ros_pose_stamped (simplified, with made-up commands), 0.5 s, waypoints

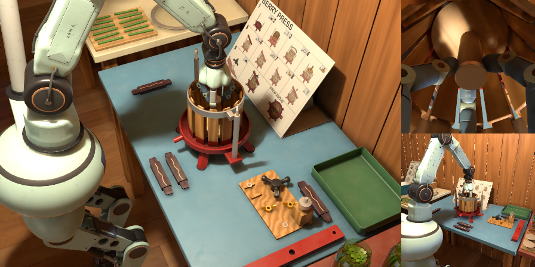R 407 -84 173, 1 2 -100, 47 -88 -1, 25, tips 0 -19 145, 22 12 145, -15 8 145. Base. Camera -53 -998 1136, 28 62 -73, 91 -42 -1
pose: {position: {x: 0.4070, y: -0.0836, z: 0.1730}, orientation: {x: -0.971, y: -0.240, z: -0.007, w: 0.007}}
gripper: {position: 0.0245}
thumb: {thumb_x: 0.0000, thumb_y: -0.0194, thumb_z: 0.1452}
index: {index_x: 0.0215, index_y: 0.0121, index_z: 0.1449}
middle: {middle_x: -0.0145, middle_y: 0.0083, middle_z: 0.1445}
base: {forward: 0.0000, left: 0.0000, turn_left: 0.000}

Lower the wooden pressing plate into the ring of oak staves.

pose: {position: {x: 0.4069, y: -0.0837, z: 0.1860}, orientation: {x: -0.971, y: -0.240, z: -0.007, w: 0.006}}
gripper: {position: 0.0336}
thumb: {thumb_x: 0.0000, thumb_y: -0.0257, thumb_z: 0.1459}
index: {index_x: 0.0266, index_y: 0.0148, index_z: 0.1455}
middle: {middle_x: -0.0194, middle_y: 0.0109, middle_z: 0.1452}
base: {forward: 0.0000, left: -0.0001, turn_left: 0.000}
